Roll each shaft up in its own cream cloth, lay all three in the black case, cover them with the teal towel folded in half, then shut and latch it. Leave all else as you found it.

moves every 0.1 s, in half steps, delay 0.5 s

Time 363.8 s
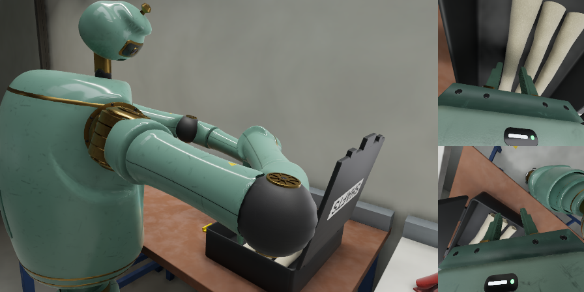C514 R521592402500600500401500485039e517539330 L538616457508599493575490435036e475548501

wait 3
L497492501
L496482503500500500503
L495468504
L495458506
L491448509
R499500502 L492444516
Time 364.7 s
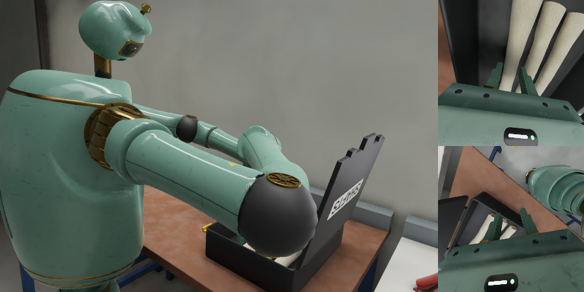C514 R521592402500600500401500485039e517539330 L538616458508599493575490435036e474548501

R496500512500502500500 L491450531502500501500
R496500525500506500503 L493462548504500502505
R494500546501512498500 L494474569506500501500
R491502565503516499500 L494486585508500502500
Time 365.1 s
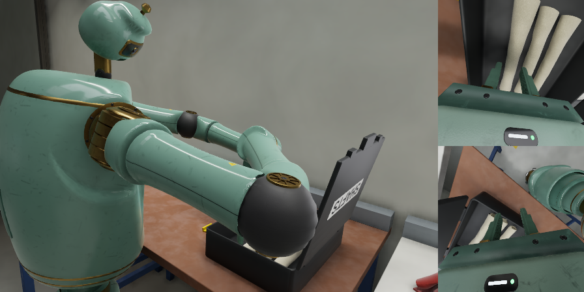C514 R521592402500600500401500485039e517539330 L537609459508599493575490435039e474544504

R489504582503520499500 L493492596508500502500
R488504593504524497500 L494496598508500502504
R487504599504524497500 L494496598508498502500
R486504601504524497504 L494498598508498502500
